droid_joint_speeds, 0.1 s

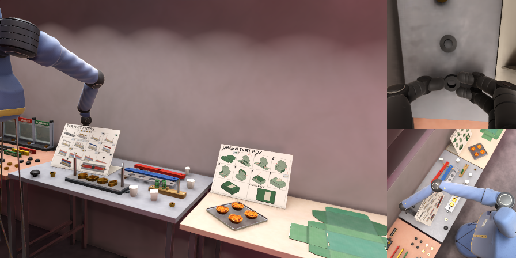R joints 78 3 -121 50 -58 9 -27, 909 6 815, 0 0 -100, -99 16 0, 21, tips 0 -24 158, 15 19 160, -15 20 160. Torso joints 929. Base. Camera -900 -1172 1419, 96 20 -17, 22 -97 7

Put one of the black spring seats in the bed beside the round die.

[0.31, 0.13, -0.01, 0.43, -0.09, 0.04, 0.22, 0.96, 0.000, 0.000, 0.000, 0.000, 0.000, 0.000, 0.000, 0.000, 0.000, 0.001, 0.000, 0.000, 0.00]
